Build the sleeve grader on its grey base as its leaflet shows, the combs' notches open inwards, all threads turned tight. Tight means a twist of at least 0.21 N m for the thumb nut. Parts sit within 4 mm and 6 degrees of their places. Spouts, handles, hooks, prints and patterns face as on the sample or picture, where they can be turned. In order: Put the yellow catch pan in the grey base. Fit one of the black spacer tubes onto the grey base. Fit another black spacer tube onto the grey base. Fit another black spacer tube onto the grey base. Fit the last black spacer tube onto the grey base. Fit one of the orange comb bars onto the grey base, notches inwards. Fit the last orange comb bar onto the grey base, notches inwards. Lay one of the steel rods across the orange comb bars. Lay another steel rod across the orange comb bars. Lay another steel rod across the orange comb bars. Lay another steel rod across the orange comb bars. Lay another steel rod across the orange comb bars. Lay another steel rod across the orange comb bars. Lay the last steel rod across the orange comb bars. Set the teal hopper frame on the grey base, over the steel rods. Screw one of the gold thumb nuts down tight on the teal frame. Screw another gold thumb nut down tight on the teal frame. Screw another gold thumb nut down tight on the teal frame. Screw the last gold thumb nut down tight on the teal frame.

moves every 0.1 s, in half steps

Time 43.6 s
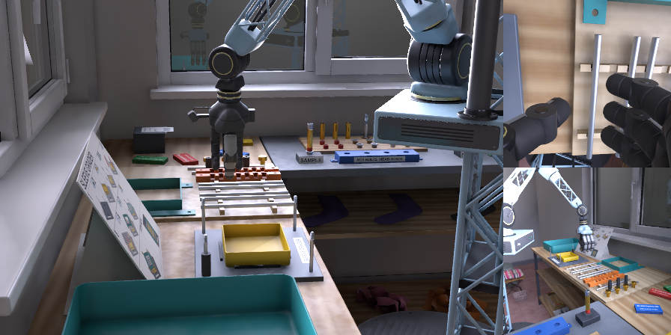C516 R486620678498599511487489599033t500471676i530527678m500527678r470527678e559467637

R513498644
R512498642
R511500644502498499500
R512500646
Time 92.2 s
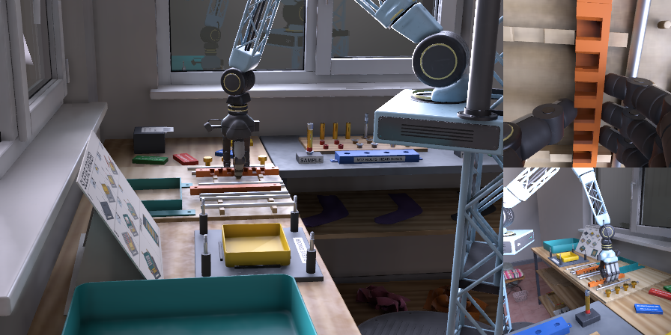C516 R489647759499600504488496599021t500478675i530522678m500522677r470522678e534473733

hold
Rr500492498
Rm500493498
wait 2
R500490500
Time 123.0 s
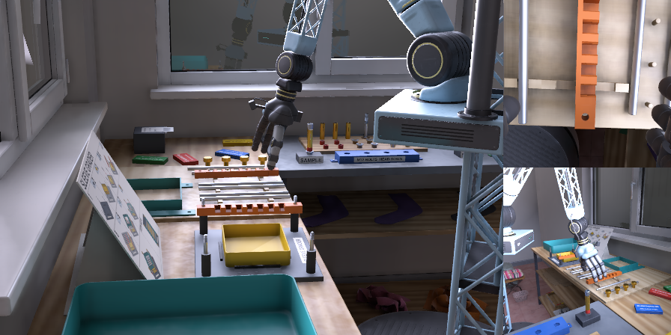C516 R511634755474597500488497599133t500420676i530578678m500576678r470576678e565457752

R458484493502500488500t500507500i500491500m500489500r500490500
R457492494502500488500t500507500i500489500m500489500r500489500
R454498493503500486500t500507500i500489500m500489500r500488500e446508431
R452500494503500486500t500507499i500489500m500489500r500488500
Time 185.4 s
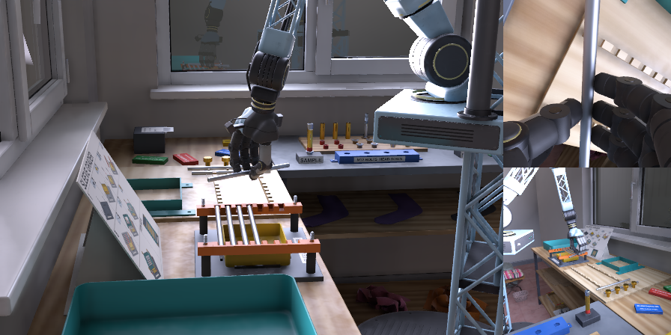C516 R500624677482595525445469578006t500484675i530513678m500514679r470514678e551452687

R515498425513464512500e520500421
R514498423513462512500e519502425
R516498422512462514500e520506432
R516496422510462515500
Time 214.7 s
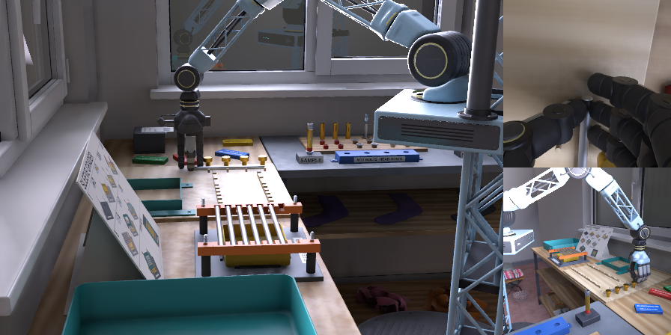C516 R451648779500600500489500599002t500487676i530509677m500512678r470512679e533498766

hold
hold
hold
R495502498
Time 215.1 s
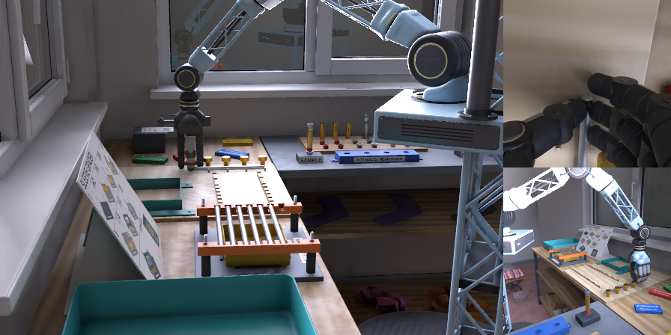C516 R451648779500600500489500599001t500487675i530509677m500511678r470511678e533498766

R481502497
R472502496
R466502496
R472502496
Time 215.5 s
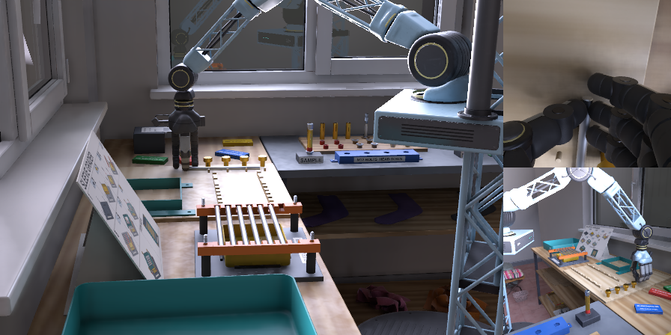C516 R446648779500600500489500599000t500488675i530509677m500511678r470510677e531501765

hold
hold
hold
R500500500500500500500
hold
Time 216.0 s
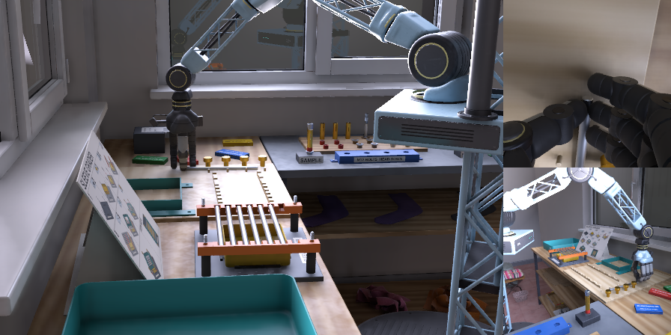C516 R445648779500600500489500599000t500488675i530509677m500511678r470510677e530502764

hold
Rm500496499r500499500
R500500500
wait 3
Rt500501500m500498499
Rm500499500
Rt500499500m500501500r500501500
Ri500501500
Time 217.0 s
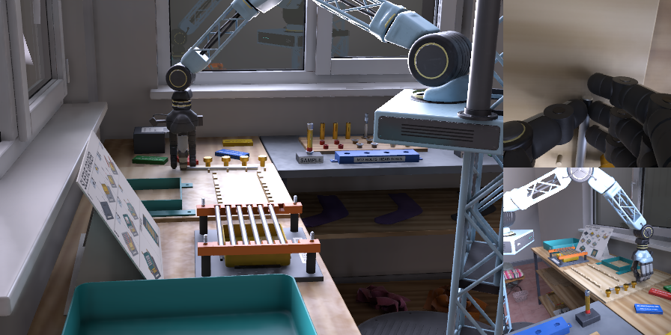C516 R445648779500600500489500599001t500488675i530509677m500511678r470510677e530502764

Rt500498500i500502500m500501500r500502500
Rm500502500r500502500
Rt500496500i500504500m500504500r500504500
Rt500491500i500508500m500509500r500508500
Rt500491500i500509500m500509500r500509500
Rt500493501i500507501m500506501
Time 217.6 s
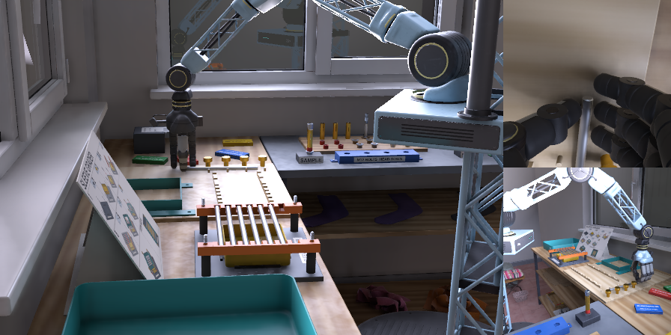C516 R445648779500600500489500599015t500481675i530516677m500519678r470517677e530502764

Ri500504501r500504501
Ri500502501
hold
Ri500501500
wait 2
R500498500
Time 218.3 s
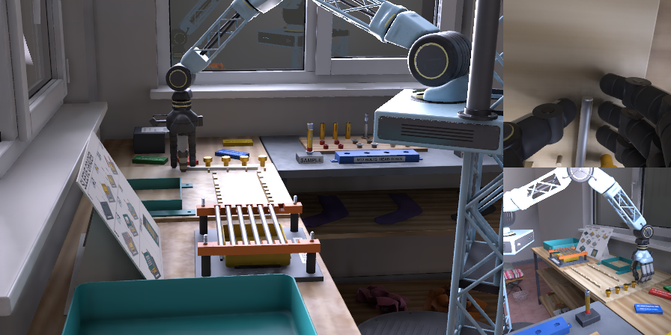C516 R445648779500600500489500599021t500477676i530521678m500521679r470521678e530502764

R500490500
R497480499
R499474498
R500476500
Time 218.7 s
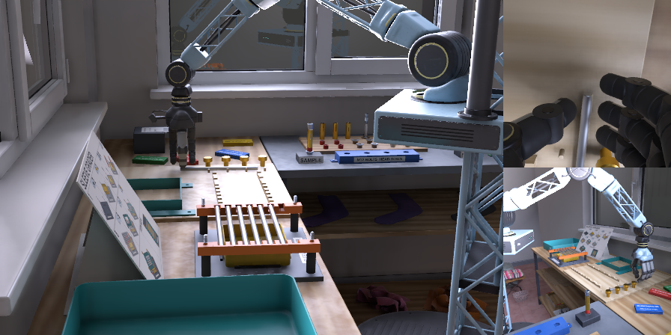C516 R445644778500600500489500599021t500477676i530521678m500521679r470521678e531500764

R501486502
R501494502
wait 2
Rt500499501i500502501m500501500r500501500
Rt500488504i500519505m500511503r500518504
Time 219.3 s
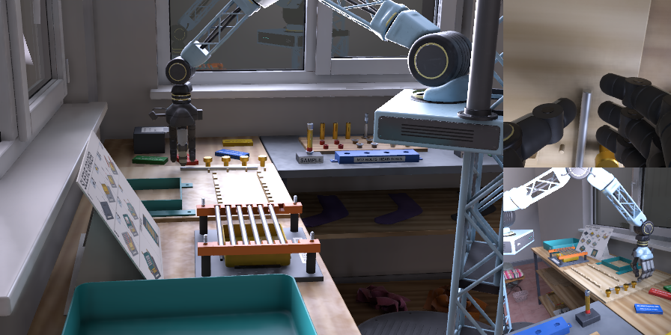C516 R445643779500600500489500599021t500477676i530521678m500521679r470521678e532498764

Rt500465507i500555504m500535506r500554503
Rt500448504i500584489m500550503r500585489
Rt500444497i500576480m500551497r500576481
Ri500544481m500539493
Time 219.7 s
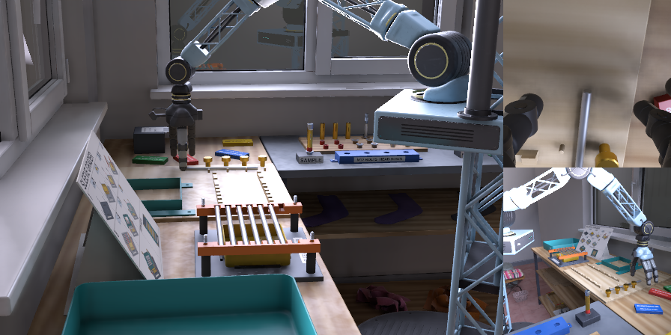C516 R445643779500600500489500599112t500432683i530599675m500568683r470599675e532498764

Ri500518489r500518489
Rt500487496i500514489r500512490
Rt500492497r500510492
R500496500t500498498m500498500
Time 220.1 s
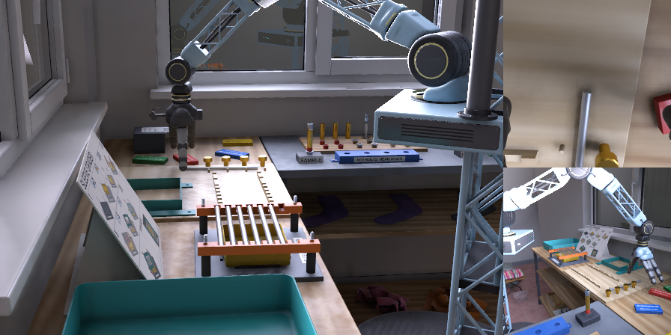C516 R445643779500600500489500599152t500409677i530622659m500590678r470621660e532498764

R502484499t500504499m500494500
R509468501t500508500m500491500
R531454502t500509500m500490500
R557452507t500510500m500490500
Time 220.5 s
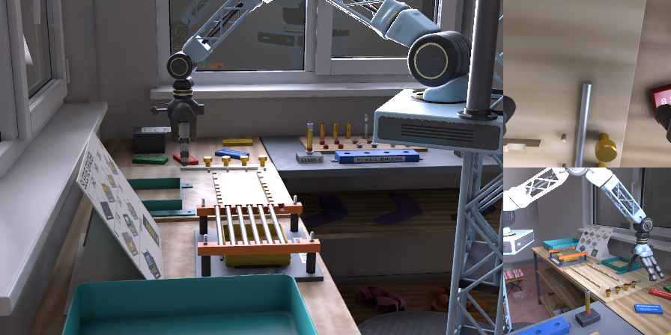C516 R446639779500600500489500599144t500414676i530625657m500582678r470625657e535494763

R584466509t500509500m500489500e557438513
R597490510t500508500m500489500
R593518510t500506500m500489500
R574534507t500506499m500489500
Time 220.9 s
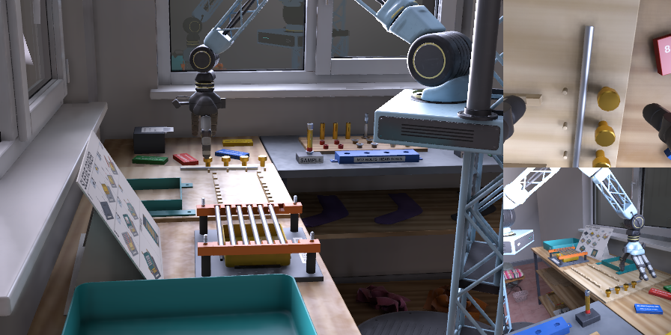C516 R465634781499600501489499599118t500426677i530625657m500567678r470625657e545483765

R547542505t500507499m500489500
R521534504t500508499m500488500
R504520500t500509500m500488500
Rt500509500m500488498
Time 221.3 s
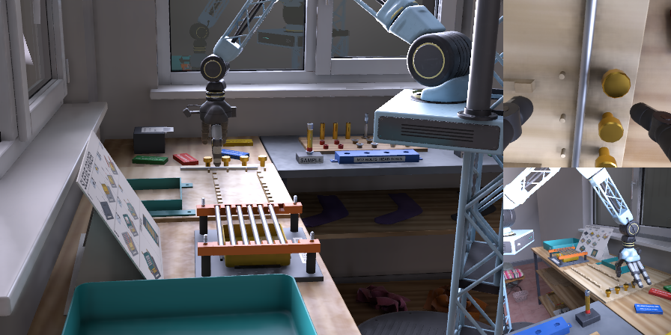C516 R471641782500600500489500599096t500434676i530625657m500553678r470625657e545484767

Rt500509500m500489493
Rt500509500m500489488
Rt500510500m500490485
Rt500510500m500490489
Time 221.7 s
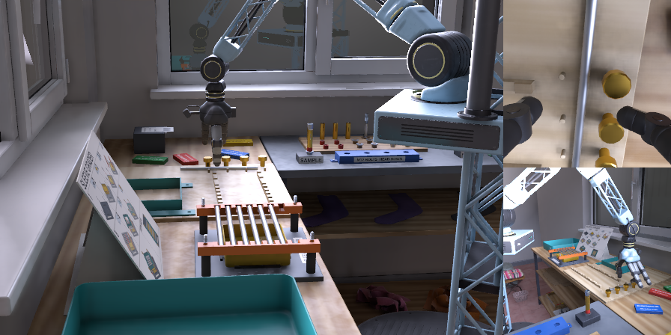C516 R471641782500600500489500599071t500444676i530625657m500538666r470625657e545484767

Rt500509497m500490493
Rt500510492m500490498
Rt500511487m500494499
Rt500511485m500495500
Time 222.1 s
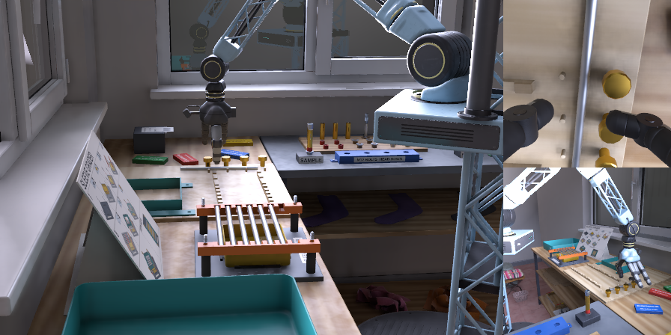C516 R471641781500600500489500599047t500457669i530625657m500527660r470625657e545484767

Rt500510489m500495500
Rt500509494
Rt500507498
Rt500506500
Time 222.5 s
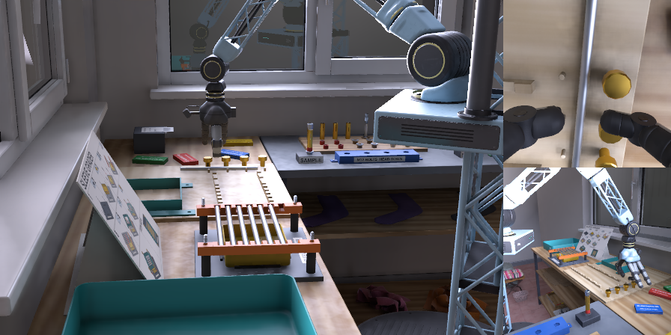C516 R471641781500600500489500599030t500468657i530625657m500522660r470625657e545484767

Rt500505500
Rt500501500
Rt500502499i500498502m500496498r500498502
Rt500501500i500500499m500499500r500499500
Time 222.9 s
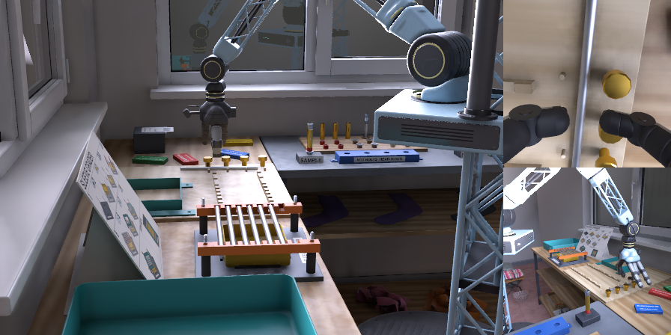C516 R471641781500600500489500599026t500472658i530625657m500521660r470625657e545484767

Rt500504500m500501500
Rt500502500i500499500m500499500
Rt500501500i500503497m500501500r500503497
Rt500502500
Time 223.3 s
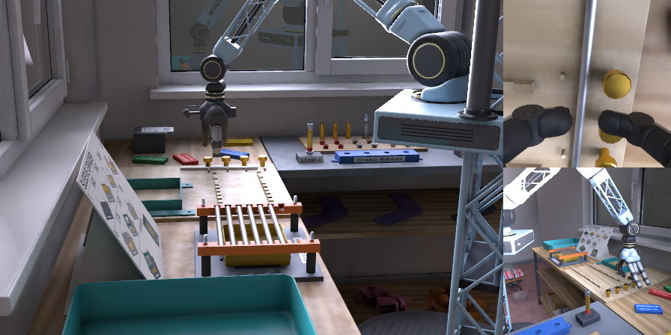C516 R471641781500600500489500599023t500474658i530619662m500520660r470619662e545484767

Ri500505496
Ri500505496
Ri500505496
Ri500502498
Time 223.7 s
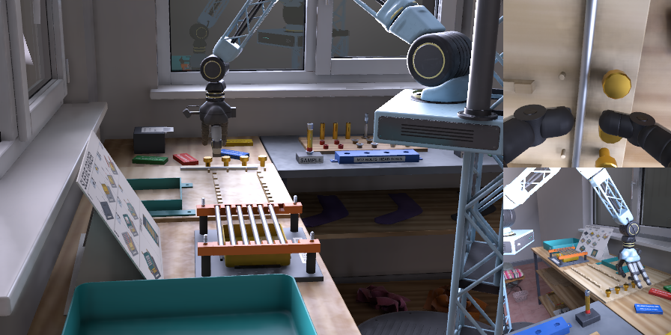C516 R471641781500600500489500599022t500476658i530624658m500521660r470620661e545484767

hold
hold
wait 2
R505512496500504500500
R510524492498506501500
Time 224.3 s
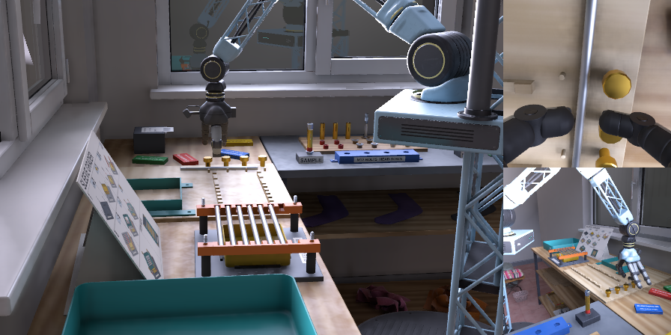C516 R471642781500600500489500599022t500476658i530625657m500521660r470620661e545484767

R510538492498508501500
R507542497501506502500
R504542498
R501534497
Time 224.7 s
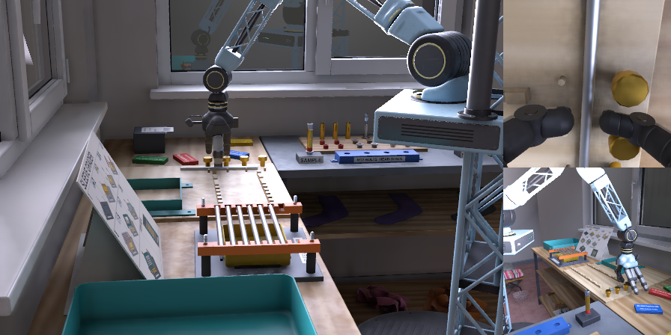C516 R473650780499600500493500600022t500476658i530625657m500521660r470620661e542488767

R500518500
R500504500500500500500
hold
R500500500
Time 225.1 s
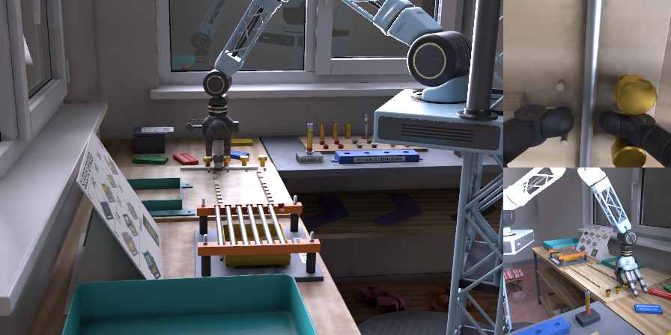C516 R473652780500600500493500600022t500476658i530625657m500521660r470620661e540490767

hold
R500502500
R500506500e501506508
R500510500
hold
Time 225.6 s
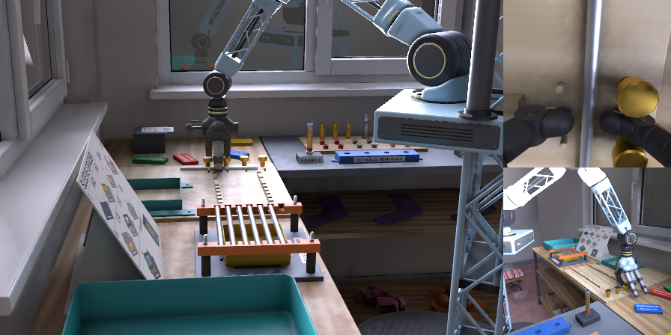C516 R473653780500600500493500600022t500476658i530625657m500521660r470620661e540491768

hold
R500500500m500501501
hold
Rt500500501
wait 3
Rt500503500m500497500
Rt500505500m500495500
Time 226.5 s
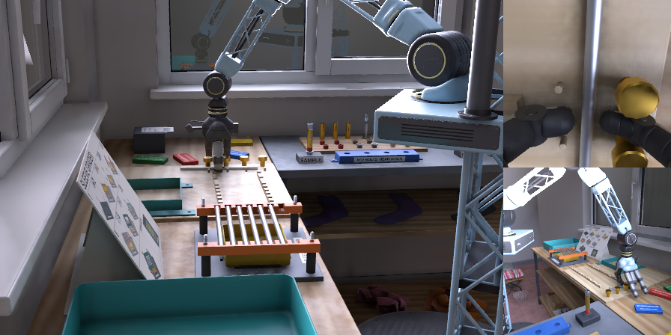C516 R473653780500600500493500600021t500477658i530625657m500521660r470620661e540491768

hold
Rt500504500m500495500
Rt500503500m500495500
Rt500503500m500495500
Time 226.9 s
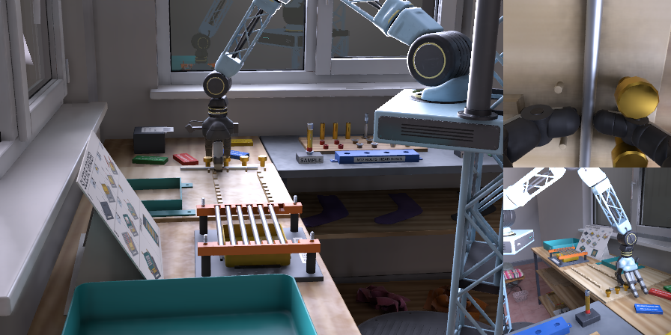C516 R473653780500600500493500600011t500481658i530625657m500515660r470620661e540491768

Rt500504500m500501500
Rt500504500m500502500
Rt500500499m500498499
Rt500501498i500496504m500493497r500502498
